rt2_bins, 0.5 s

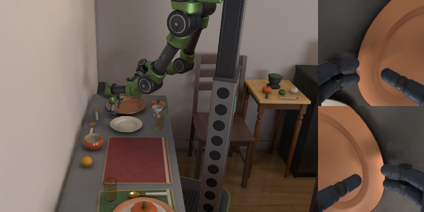R 496 -268 786, 5 29 -96, -16 -94 -29, 27, tips 0 -22 130, 12 22 131, -12 24 132. L 533 -56 786, -5 -28 -96, -17 -94 29, 29, tips 0 22 130, 12 -24 132, -12 -23 131. Base. Camera -243 1730 1768, 24 -87 -44, -96 -29 4

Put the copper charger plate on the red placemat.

0 118 177 156 128 128 145 231 128 128 128 128 127 127 128 126 127 103 178 156 128 129 145 228 128 128 128 128 130 126 128 129 128 128 128 128
